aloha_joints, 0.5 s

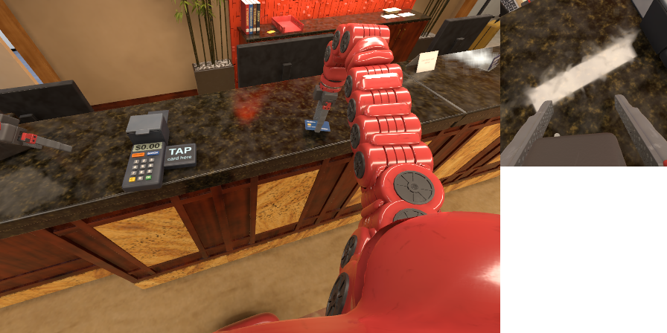R joints 46 36 -13 1 11 -37 -85, 657 -425 1217, 2 3 -100, 92 -39 0, 54. L joints 65 32 -23 8 25 -34 -33, 720 384 1278, 45 -21 -87, -42 -91 0, 80. Torso joints 838. Camera 159 -22 1700, 61 -19 -77, -29 -96 0
[1.141, 0.557, -0.397, 0.147, 0.443, -0.600, -0.576, 1.00, 0.804, 0.628, -0.224, 0.019, 0.184, -0.640, -1.477, 0.67, 0.838]

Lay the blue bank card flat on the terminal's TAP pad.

[1.141, 0.557, -0.396, 0.146, 0.443, -0.600, -0.577, 1.00, 0.908, 0.605, -0.354, 0.069, 0.234, -0.671, -1.301, 0.65, 0.838]
